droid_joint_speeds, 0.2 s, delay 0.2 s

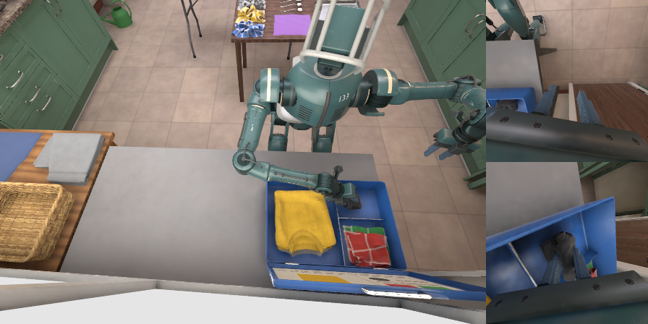R joints 77 16 -89 97 83 -44 -98, 422 145 831, 5 71 -70, 4 70 71, 22. L joints 99 97 -71 124 -74 113 -165, 277 418 973, 1 -2 -100, 25 97 -1, 41. Torso joints 279. Base. Camera 723 -242 1725, -46 -7 -89, -7 100 -5

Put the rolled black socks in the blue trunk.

[0.18, 0.01, 0.03, 0.05, 0.10, -0.25, 0.08, 0.62, 0.00, 0.00, 0.00, 0.00, 0.00, 0.00, -0.01, 0.63, 0.000, 0.000, 0.000, 0.00]
